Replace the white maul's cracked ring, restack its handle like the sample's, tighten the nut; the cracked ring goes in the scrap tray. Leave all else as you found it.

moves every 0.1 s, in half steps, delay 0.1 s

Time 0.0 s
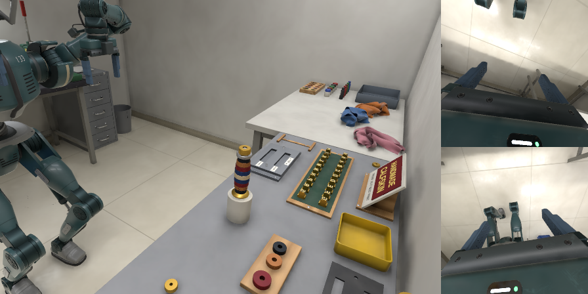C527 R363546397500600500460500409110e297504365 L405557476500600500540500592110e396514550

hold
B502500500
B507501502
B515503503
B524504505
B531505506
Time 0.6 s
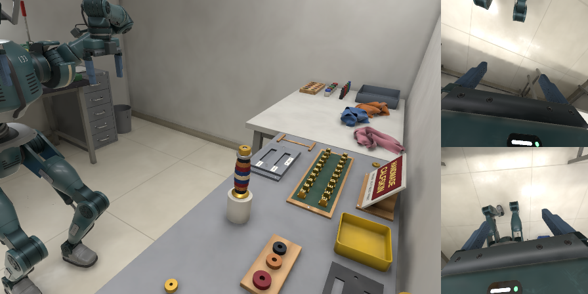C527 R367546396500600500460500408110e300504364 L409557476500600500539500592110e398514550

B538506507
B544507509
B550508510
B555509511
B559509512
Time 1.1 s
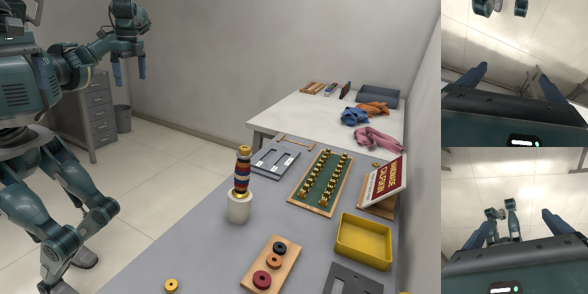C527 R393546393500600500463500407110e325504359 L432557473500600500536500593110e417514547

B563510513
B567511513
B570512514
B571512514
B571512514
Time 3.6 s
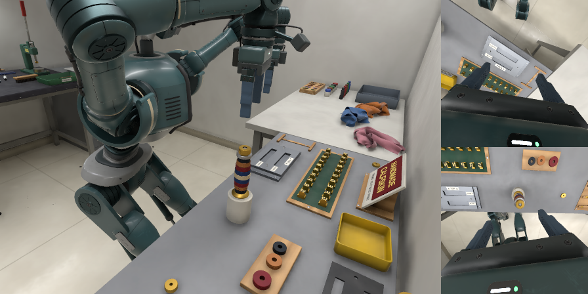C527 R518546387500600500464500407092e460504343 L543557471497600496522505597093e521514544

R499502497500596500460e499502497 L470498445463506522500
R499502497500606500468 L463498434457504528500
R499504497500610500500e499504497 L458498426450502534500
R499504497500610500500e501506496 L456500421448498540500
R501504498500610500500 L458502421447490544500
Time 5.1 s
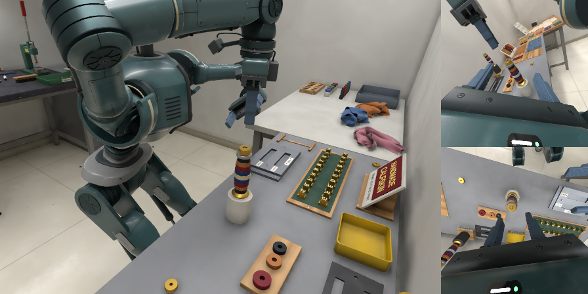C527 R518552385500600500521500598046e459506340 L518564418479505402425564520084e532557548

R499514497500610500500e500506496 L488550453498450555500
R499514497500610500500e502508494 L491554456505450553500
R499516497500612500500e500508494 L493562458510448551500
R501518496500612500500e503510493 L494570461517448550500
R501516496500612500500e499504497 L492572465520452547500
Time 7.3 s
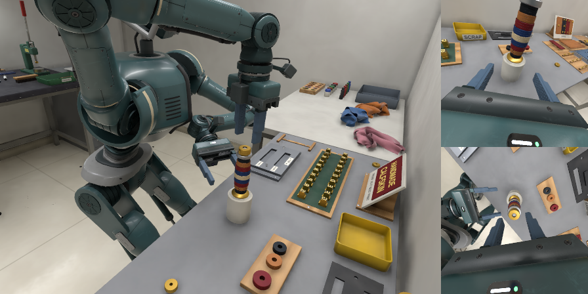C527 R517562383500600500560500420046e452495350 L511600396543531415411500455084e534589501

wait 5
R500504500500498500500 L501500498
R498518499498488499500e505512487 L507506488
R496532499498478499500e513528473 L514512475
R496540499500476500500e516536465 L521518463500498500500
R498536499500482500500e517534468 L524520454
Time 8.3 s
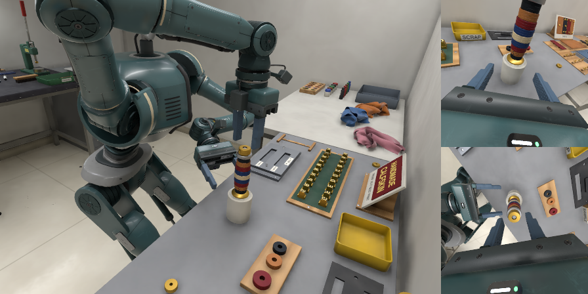C527 R517568383500600500570500428046e454500345 L514602392544531416411500454084e534590499

R500522500500490500500 L526520450
R500508500 L525518452
L519514462
L513510473
L508506486
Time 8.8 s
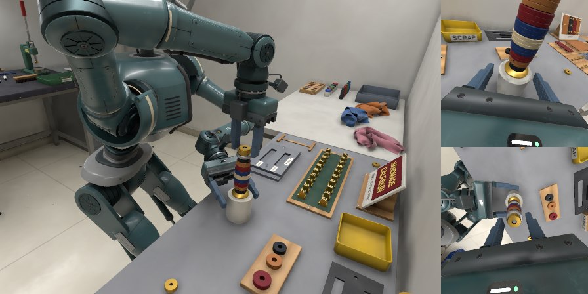C527 R517571383500600500573500432046e455503343 L519606380544531416411500454084e532590492

hold
hold
R500500500500500500460 L500500500500500500460
R500500500500500500460 L500500500500500500460
R500500500500500500460 L500500500500500500460
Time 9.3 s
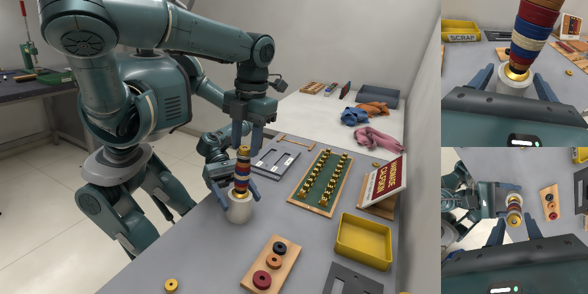C527 R517570383500600500573500432032e455503343 L520607380544531416411500454075e532590492

L500500500500500500460
L500500500500500500460
L500500500500500500490
R500500500500492500500 L500500500500500500490
R499500502500452500500e518542466 L500500500500500500490
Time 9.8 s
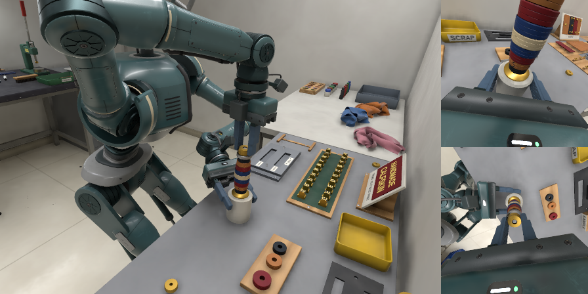C527 R517570383500600500573500432027e455503343 L520607380544531416411500454061e532590492

R499500502500410500500e530576445
R501500498502392501500
R501500498502388501500
R500500500500388500500
R500500500500388500500
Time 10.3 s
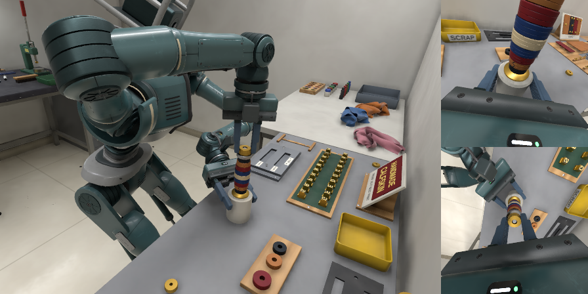C527 R517570383501600500600500510027e460515334 L520607380544531416411500454061e532590492

R500500500500386500500
R500500500500386500500e508518495
R500500500500388500500
R500500500500388500500e505508498
R500500500500386500500
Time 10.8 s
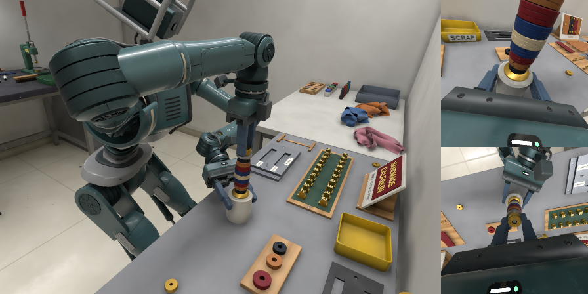C527 R517570383500600500542499591027e463521332 L520607380544531416411500454061e532590492

R500500500500386500500e508512497
R500500500500386500500
R500500500500388500500e508512497
R500500500500388500500
R500500500500386500500
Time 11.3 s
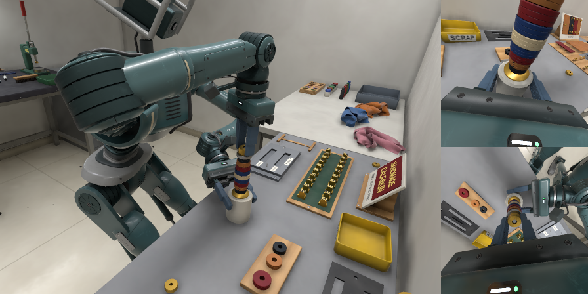C527 R517570383500600500434500575027e465525331 L520607380544531416411500454061e532590492

R500500500500386500500e507512498
R500500500500388500500
R500500500500388500500
R500500500500386500500e508514497
R500500500500386500500
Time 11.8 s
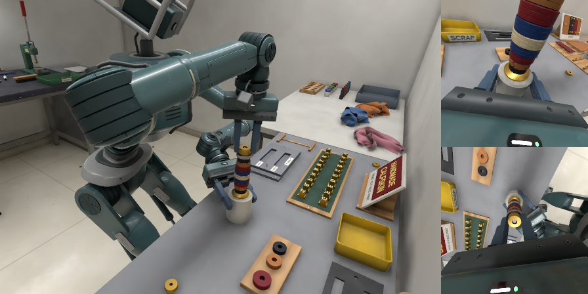C527 R517570383499600500400499491027e467528330 L520607380544531416411500454061e532590492

R500500500500386500500
R500500500500388500500e505512498
R500500500500388500500
R500500500500388500500
R500500500502388501500e503510497
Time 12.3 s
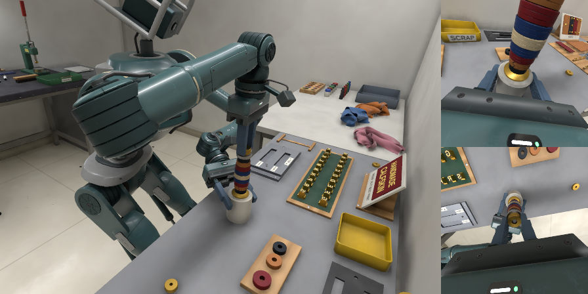C527 R517570383500600499458499409027e468532329 L520607380544531416411500454061e532590492

R500500500502386501500
R499500502500394500512
R499500502500434500500
R500500500502476501500
R500500500502496501500
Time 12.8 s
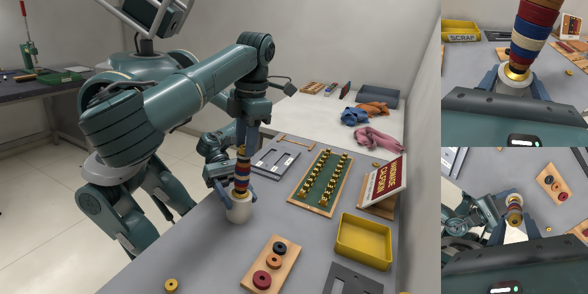C527 R517570383500600499537499407039e470535329 L520607380544531416411500454061e532590492

R500500500500508500500
R500500500500546500500e495490502
R500500500500588500500
R500500500500610500500
R500500500500614500500e493484502
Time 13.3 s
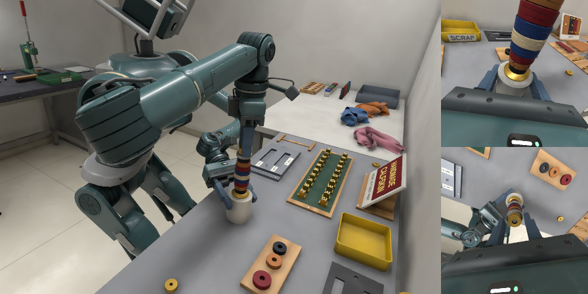C527 R517570383500600500495500400039e469534329 L520607380544531416411500454061e532590492

R500500500500612500500
R500498500500612500500
R500500500500614500500e492484503
R500500500500614500500
R500500500500612500500
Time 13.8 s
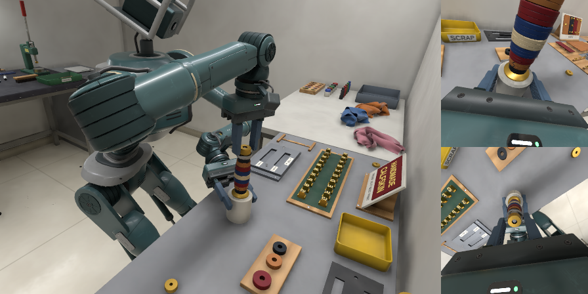C527 R517570383500600500411499454039e467530330 L520607380544531416411500454061e532590492

R500500500500612500500
R500500500500614500500e493482506
R500500500500614500500
R502500501500612500500
R500500500500612500500e492486503
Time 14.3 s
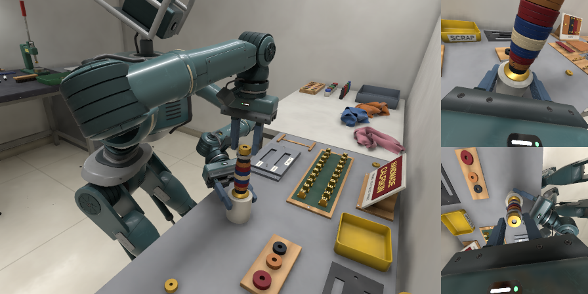C527 R517570383500600500416500554039e465526330 L520607380544531416411500454061e532590492

R500500500500612500500
R500500500500614500500e490482505
R500500500500614500500
R500498500500612500500
R500500500500612500500e491480507
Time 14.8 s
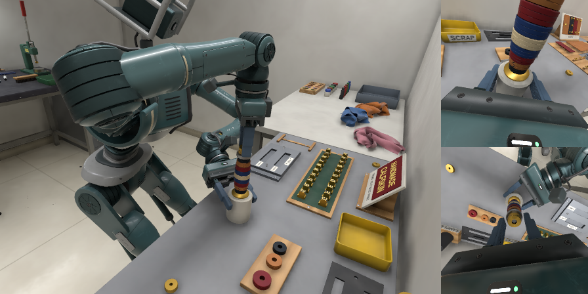C527 R517570383500600500514500599039e463522332 L520607380544531416411500454061e532590492

R500500500500614500500
R500500500500614500500
R500500500500612500500e492480510
R500500500500612500500
R500500500500612500500
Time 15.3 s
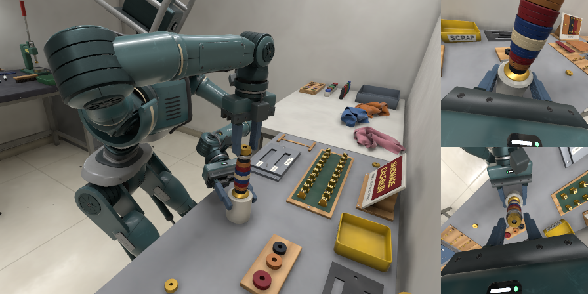C527 R517570383501600500588499547039e461517333 L520607380544531416411500454061e532590492

R500500500500612500500e493478512
R501500498500612500500
R500500500500606500500e492474516
R500500500500598500500e489468522
R500500500500570500500e487466523
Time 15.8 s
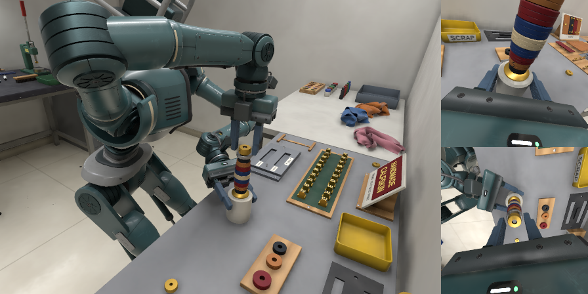C527 R517570383501600500587499450039e459511336 L520607380544531416411500454061e532590492

R500500500502534501500
hold
R500500500500500500461
hold
hold
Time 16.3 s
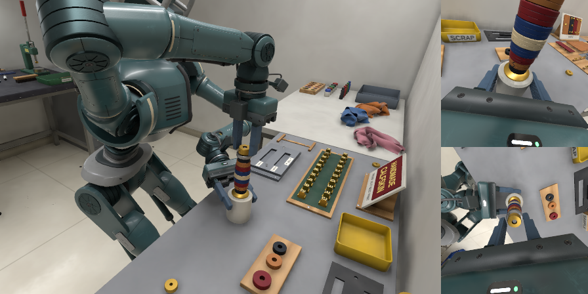C527 R517570383500600500573500431031e457507339 L520607380544531416411500454061e532590492

hold
hold
hold
R500500500500452500500e511526483
R500498500500406500500
R500500500500388500500
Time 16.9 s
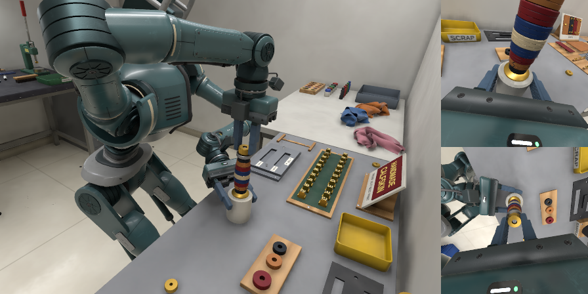C527 R517570383500600500587500450027e458509338 L520607380544531416411500454061e532590492

R500500500500388500500
R500498500500388500500
R500498500500388500500e508518490
R500500500500386500500
R500500500500386500500
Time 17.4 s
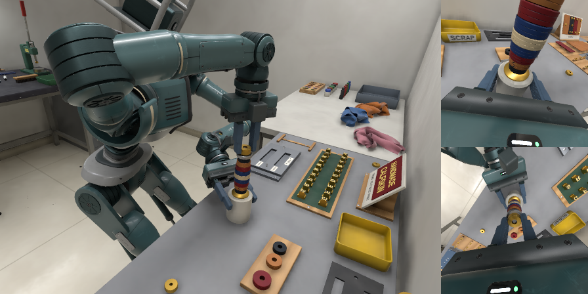C527 R517570383500600500587500549027e461517334 L520607380544531416411500454061e532590492

R500500500500386500500e507516494
R500498500500388500500
R500500500500388500500e503510497
R500500500500386500500
R499500502500386500500e506510496
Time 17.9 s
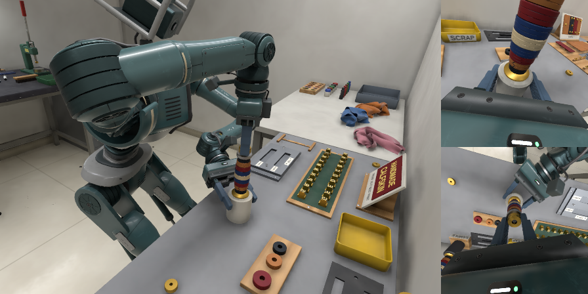C527 R517570383500600500501500600027e463521332 L520607380544531416411500454061e532590492

R500500500500388500500
R500500500500388500500
R500500500500386500500e508514497
R500500500500386500500
R499500502500386500500
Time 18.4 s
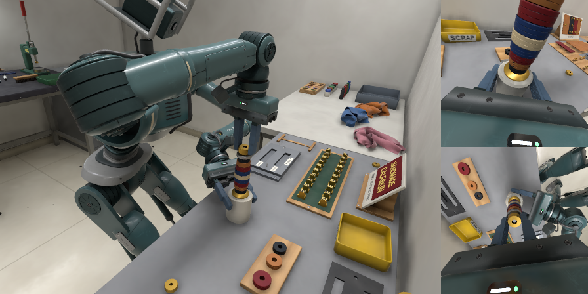C527 R517570383500600500414500551027e465525331 L520607380544531416411500454061e532590492

R500500500500386500500e507512498
R500500500500388500500
R500500500500388500500
R500500500500386500500e507512498
R500500500500386500500
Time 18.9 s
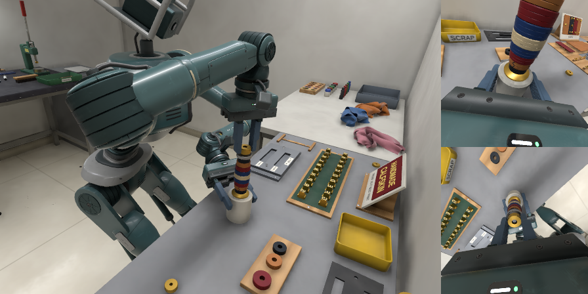C527 R517570383500600500412500452027e467529330 L520607380544531416411500454061e532590492

R500500500500386500500
R500500500500386500500e507512498
R500500500500386500500
R499500502500388500500
R500500500500396500512e504510500
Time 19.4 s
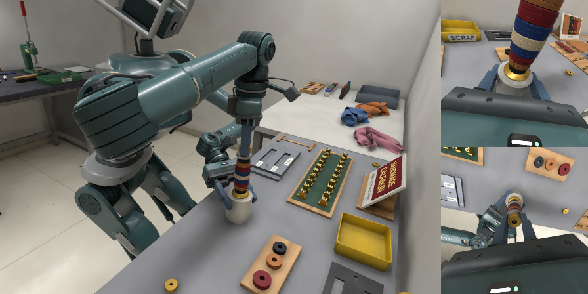C527 R517570383500600499498499400027e469532329 L520607380544531416411500454061e532590492

R500500500500434500500
R500500500500474500500
hold
R500500500500508500500
R500500500500548500500
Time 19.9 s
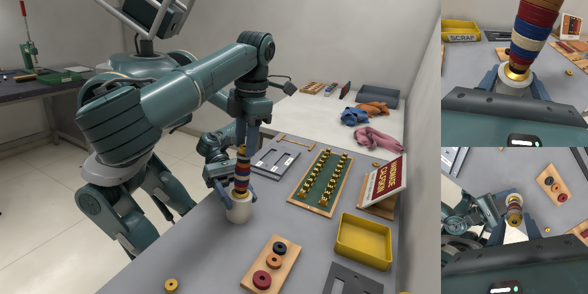C527 R517570383500600499537499407039e469534329 L520607380544531416411500454061e532590492

R500500500500590500500
R500500500500610500500e493484502
R500500500500612500500
R499498502500612500500
R499500502502612501500e492486503
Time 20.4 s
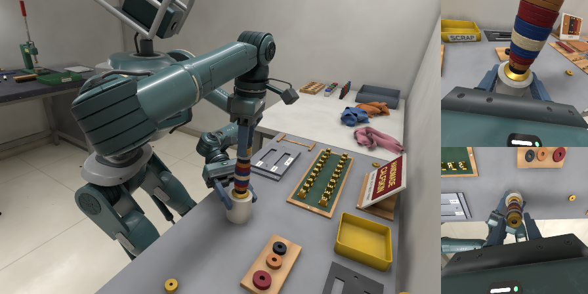C527 R517570383500600499455499411039e468531329 L520607380544531416411500454061e532590492

R500500500500614500500
R501500498500614500500
R502500501500614500500e492484503
R500500500500612500500
R500498500500612500500
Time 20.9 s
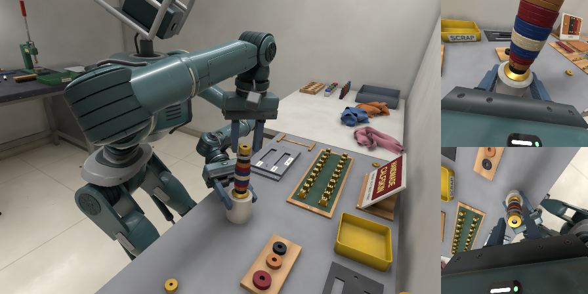C527 R517570383499600500400499505039e466527330 L520607380544531416411500454061e532590492

R500500500500612500500e492484503
R500500500500614500500
R500500500500614500500
R500500500500614500500e492484505
R500500500500612500500
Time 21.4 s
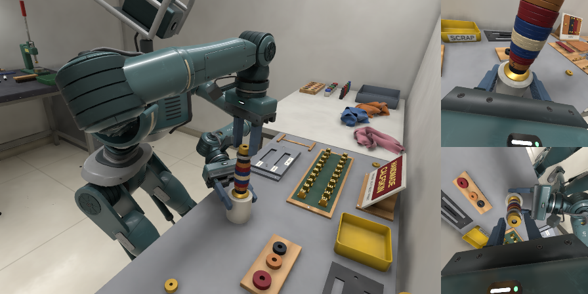C527 R517570383500600501445499583039e464524331 L520607380544531416411500454061e532590492

R500500500500612500500
R500500500500614500500e493480508
R500500500500612500500
R500500500500612500500
R500500500499614502500e492478510
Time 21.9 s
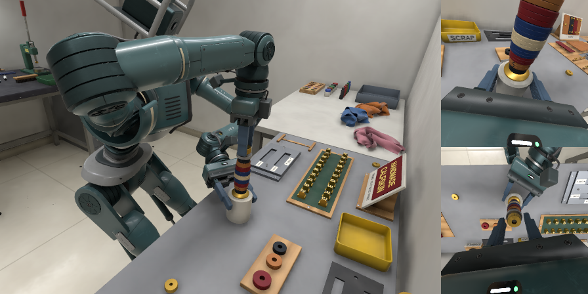C527 R517570383500600501544499590039e462519332 L520607380544531416411500454061e532590492

R500500500500614500500
R500498500500614500500
R500500500500612500500
R500500500500612500500e498492506
R500500500500612500500
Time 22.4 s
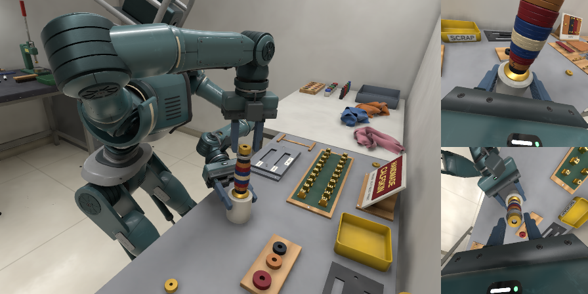C527 R517570383501600500600499496039e460514335 L520607380544531416411500454061e532590492

R501500498500606500500
R500500500500598500500e487464523
R500500500500570500500e483456528
R500498500500532500500
hold
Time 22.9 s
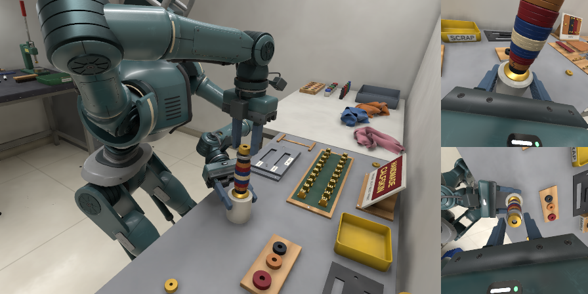C527 R517570383501600499574499432039e457508339 L520607380544531416411500454061e532590492

R500500500500500500461
hold
hold
hold
hold
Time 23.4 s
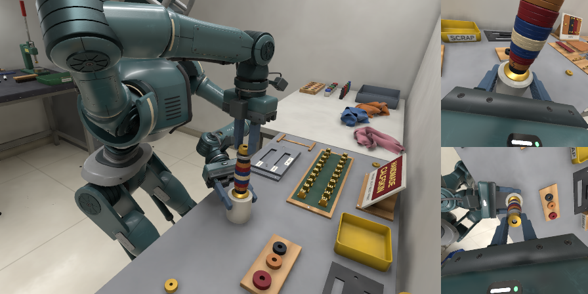C527 R517570383500600499573499432027e457507339 L520607380544531416411500454061e532590492

hold
R500500500500454500500e511526483
R500500500500408500500
R500500500502388501500
R500500500500386500500
R500500500500388500500e508520490
